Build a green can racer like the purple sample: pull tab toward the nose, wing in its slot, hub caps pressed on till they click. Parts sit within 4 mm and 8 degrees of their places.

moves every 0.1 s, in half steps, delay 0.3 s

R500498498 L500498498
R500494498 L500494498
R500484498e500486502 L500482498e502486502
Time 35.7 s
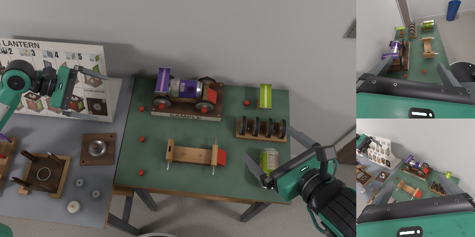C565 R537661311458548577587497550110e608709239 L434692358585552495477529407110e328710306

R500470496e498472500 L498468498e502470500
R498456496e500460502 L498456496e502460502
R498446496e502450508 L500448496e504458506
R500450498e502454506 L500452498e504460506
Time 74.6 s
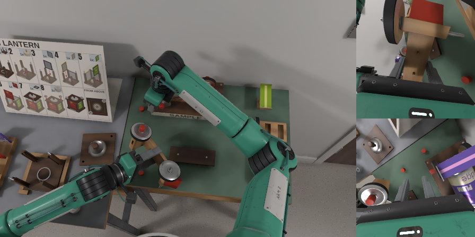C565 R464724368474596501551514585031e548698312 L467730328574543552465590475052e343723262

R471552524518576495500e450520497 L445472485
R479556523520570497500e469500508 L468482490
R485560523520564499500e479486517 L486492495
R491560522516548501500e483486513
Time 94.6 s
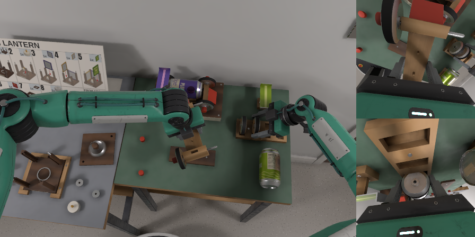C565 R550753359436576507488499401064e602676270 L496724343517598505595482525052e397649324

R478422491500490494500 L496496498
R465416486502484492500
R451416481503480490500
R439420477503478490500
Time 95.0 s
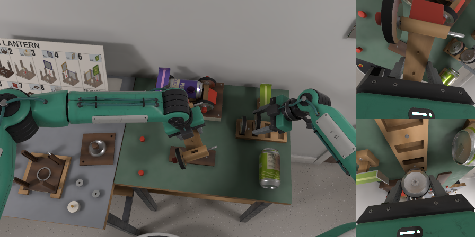C565 R549741359437577506490500400064e605671268 L496724343517598505595482525052e397649324

R431424474501476490500
R427432474501476490500
R419440472501476490500
R417450471500476492500
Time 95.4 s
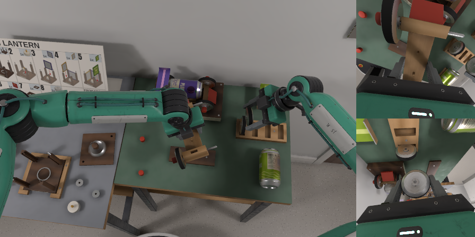C565 R538724355443582499505502400064e606665269 L495724343517598505595482525052e397649324

R425464474500482494500
R435476478500490496500
R459486486
R478494491500498500500
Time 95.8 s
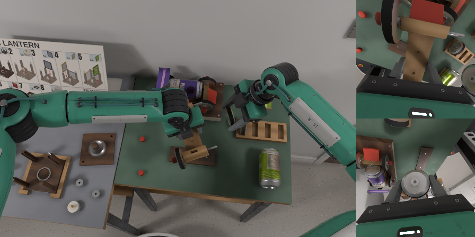C565 R521712349450586490523502403064e603666276 L495724343517598505595482525052e397649324

hold
hold
hold
R493504518
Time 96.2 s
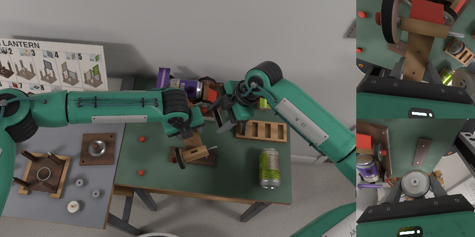C565 R514709346452587488527502404064e600668281 L496724343517598505595482525052e397649324

R486510537498500500500
R481516553
R481520563498502498500
R479520561
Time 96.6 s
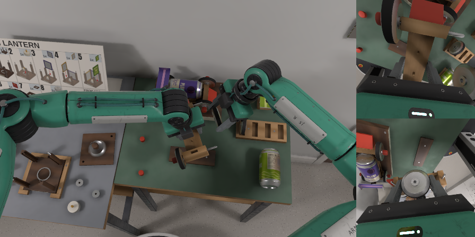C565 R513710349451586488527501404064e599668282 L496724343517598505595482525052e397649324

R477518553
R480512529
R482504505
R482500495
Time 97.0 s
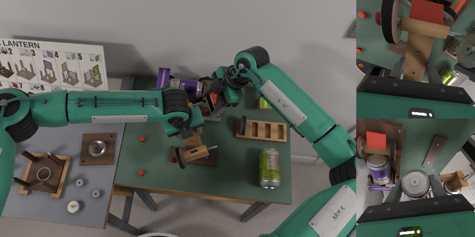C565 R509715363452587486526499403064e590673293 L495724343517598505595482525052e397649324

R482500493
R484500493
R490500495
hold
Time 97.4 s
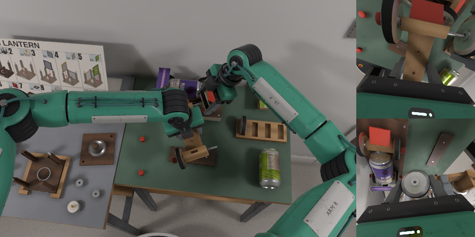C565 R505717365452587487526500403064e587675296 L496724343517598505595482525052e397649325

hold
hold
hold
R490498495
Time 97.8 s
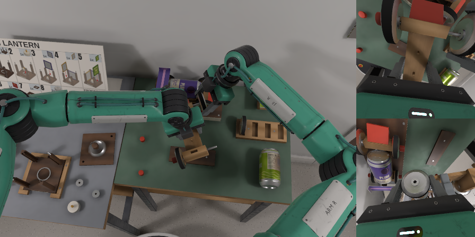C565 R503717364452587487526500403064e586676297 L496724343517598505595482525052e397649324

R482500493
R476502493
R474502493
R478500493
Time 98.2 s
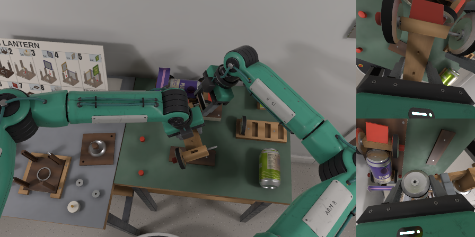C565 R502717364452587487526500403064e586676297 L496724343517598505595482525052e397649324

R486500493
hold
L500496498500500500500
hold
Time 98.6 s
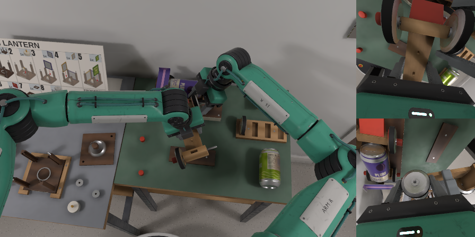C565 R498718363452587487526500403064e584677298 L495724343517598505595482525052e397649324

hold
L498496498500502500500
R496498498500500500514
hold
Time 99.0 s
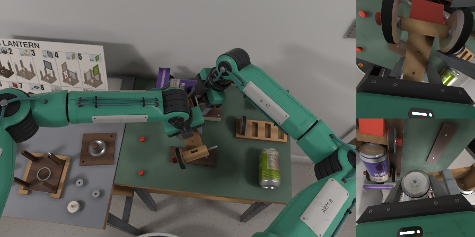C565 R498718363452587487526500403064e584677298 L496724343517599504595483526052e397649324

hold
hold
R500496498
R506488498
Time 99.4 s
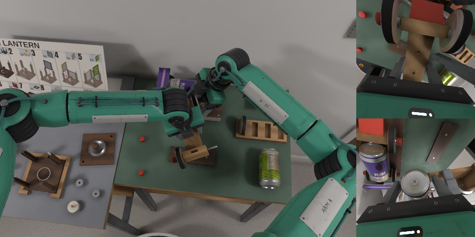C565 R498718363452587487526500403078e584677298 L496724343517599504595483525052e397649324

R516480501
R530474504500502500500
R546468505500504502500
R564470502500508504500
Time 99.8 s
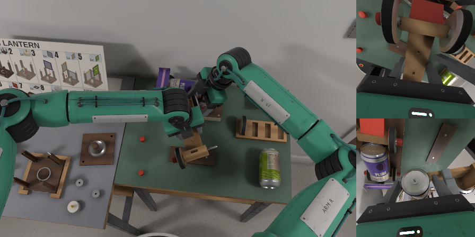C565 R499717363452587487526500403078e584677298 L496724343517599504595483525052e397649324

R578478498500514506500
R583492493500516506500
R585506489502518508500
R581526484501520510500
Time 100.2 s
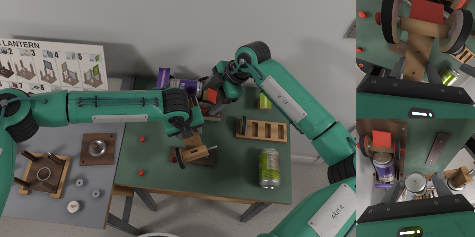C565 R511711365450586489521500402078e590673294 L496724343517599504595483525052e397649324

R577540484499520510500
R567552486500520508500
R553562489500518508500
R539576490500518508500
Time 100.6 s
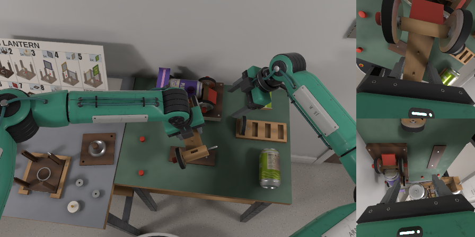C565 R530715363443582497507501400078e599669281 L496724343517599504595483525052e397649324

R529580492500516508500
R518572493500512506500
R508558494500508504500
R500534496
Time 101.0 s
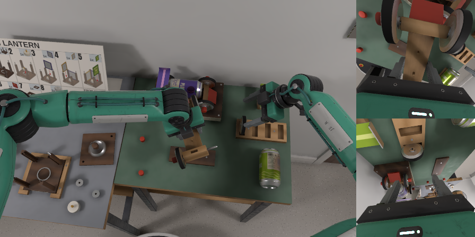C565 R541730361438578505493500400078e604670271 L496724343517599504595483525052e397649324

R500514498
R498504498
hold
hold
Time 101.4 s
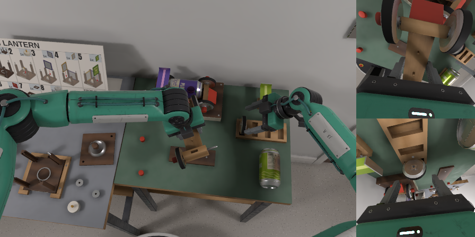C565 R543741360436576508488499401078e603673269 L496724343517599504595483525052e397649324

R498496498
R498498498
R492506498
R486518499
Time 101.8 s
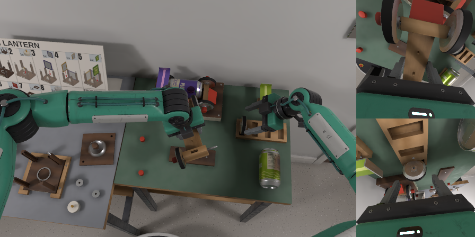C565 R543742360436576508488499401078e603674269 L496724343517599504595483525052e397649324

R482528499
R482534499
R488534499502500498500
R494528500
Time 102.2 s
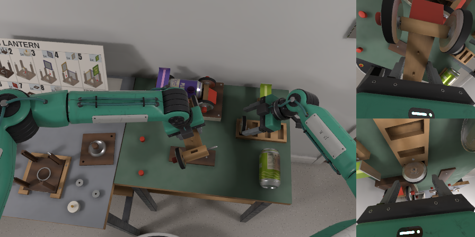C565 R541745361436576507488499401078e603675270 L496724343517599504595483525052e397649324

R498516498
R498506498500500500500
hold
R498498498
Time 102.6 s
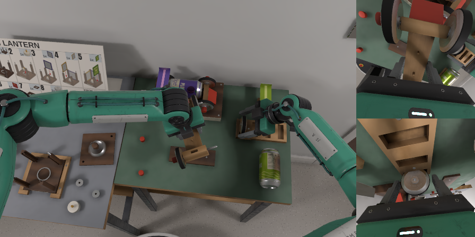C565 R539752361436576508488500401078e600679271 L496724343517599504595483525052e397649324

R498498498500500500460
R498498498500500500460
R498496498500500500460
R498496498500500500490
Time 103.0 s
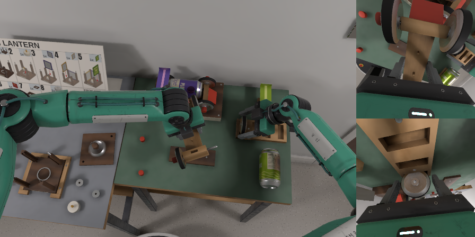C565 R539753361436576508488500401078e600680271 L496724343517599504595483525052e397649324

R498496498500500500490
R498498498500500500490
hold
hold
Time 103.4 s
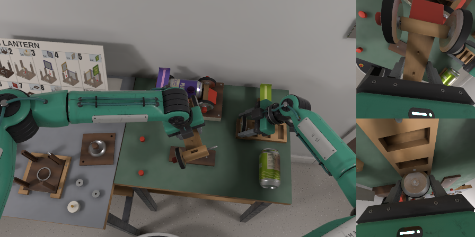C565 R539753361436576508488500401064e600680272 L496724343517599504595483525052e397649324

hold
hold
hold
hold
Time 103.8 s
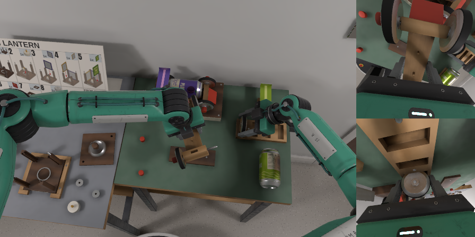C565 R539753361436576508488500401064e600680272 L496724343517599504595483525052e397649324

R498486498
R498474498
R498456496502498498500
R494440494
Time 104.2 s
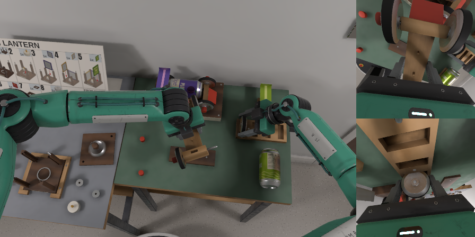C565 R539753361436576507488500401064e600680272 L496724343517599504595483525052e397649324

R488426491500492496500
R481418487500484492500
R473416482501480488500
R463418476501478488500e501472518
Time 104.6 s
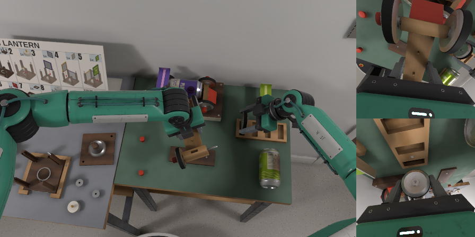C565 R538742360437577507489501401064e602675270 L496724343517599504595483525052e397649324

R455424474499476488500
R448426471499476488500
R440436469499476490500
R434446468499476490500
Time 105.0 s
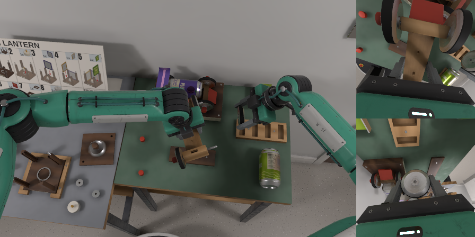C565 R532725356443582498505502400064e604669272 L496724343517599504595483525052e397649324

R437462473500482492500
R447476479500490496500
R467488484
R482494491500498500500
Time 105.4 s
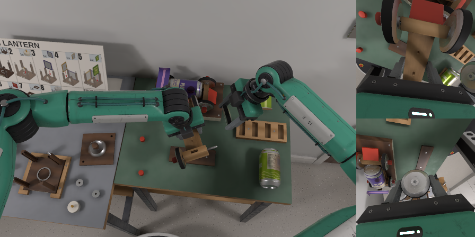C565 R519712350452587489523500403064e601667279 L496724343517599504595483525052e397649324

hold
hold
hold
hold
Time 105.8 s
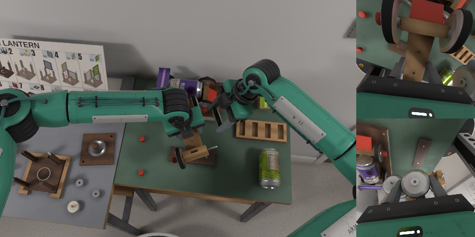C565 R513710347453587487526500403064e599668282 L496724343517599504595483525052e397649324

R503504478
R508512458
R511516443498500502500
R514518435
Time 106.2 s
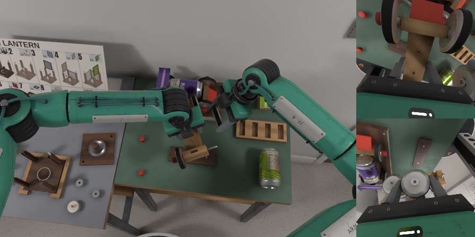C565 R513710347453587487526500403064e599668282 L496724343517599504595483525052e397649324

R512518437498500502500
R507516446
R496510466
R487504483
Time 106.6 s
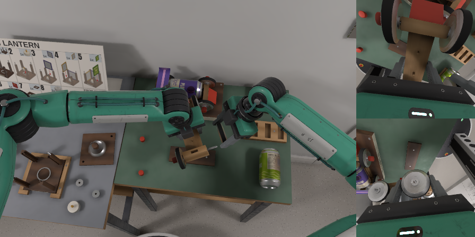C565 R517714335452587486526499403064e604665273 L496724343517599504595483525052e397649324

R482502491
R482500493
R486500495
R490498495
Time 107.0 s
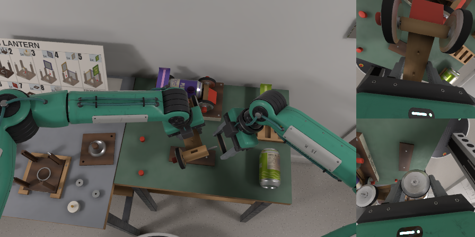C565 R516717328452586486526498403064e607663268 L496724343517599504595483525052e397649324

hold
hold
hold
hold
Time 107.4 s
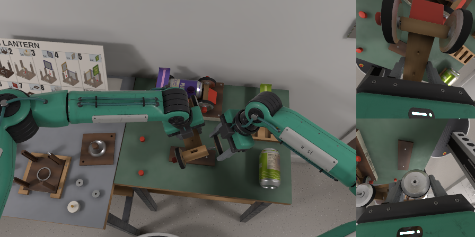C565 R513717328452586486526498403064e606664269 L496724343517599504595483525052e397649324

R490500495
R482502493
R476502493
R474502493
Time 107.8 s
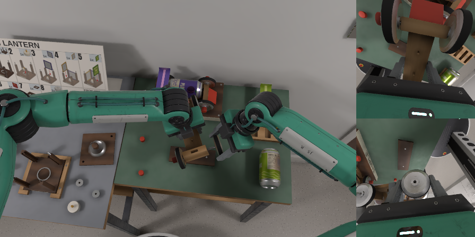C565 R513717328452586486526498403064e606664269 L496724343517599504595483525052e397649324

R478502493
R486500495
hold
hold
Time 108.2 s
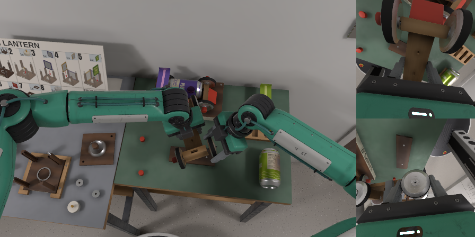C565 R509718326452586486526498403064e605666271 L496724343516599504595483525052e397649324

hold
hold
hold
R498498498500500500514
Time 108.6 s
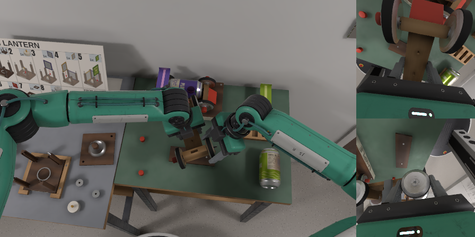C565 R508718326452586486526498403064e604667272 L496724343516599504595483525052e397649324

hold
hold
hold
R500496498
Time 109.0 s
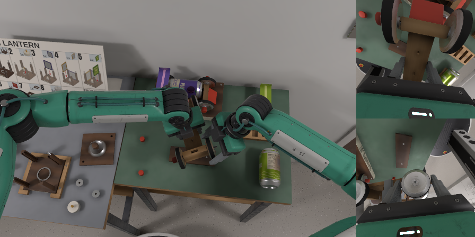C565 R508718326452586485526498403078e604667272 L496724343517599504595483525052e397649324

R506488500
R514480503
R524470507502498502500
R523466515506490502500 L492496496502498496500
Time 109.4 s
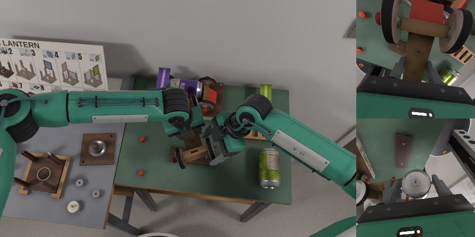C565 R508718326452586485526498403078e604667272 L496724343517599504595483525052e397649324

R505470524516476503500 L476496493507496490500
R478480531526462505460 L456496492513492481500e428494502
R452492533536448506460 L433494488518486469500
R436506531542440506462 L415490483522484459500
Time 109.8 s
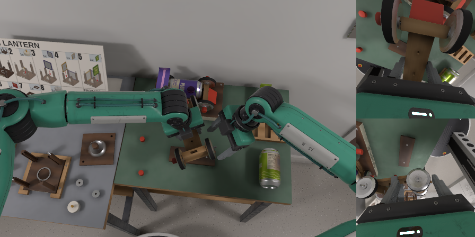C565 R513712330451586486531502405078e606664271 L495724343519598506595481526052e396649325

R431514524542436506500 L407490477522484455500
R433518520542436506500 L407490475523484453500
R435522520544436506500e461532546 L407488477523484453500
R435524520544434506500 L407488477523486451500
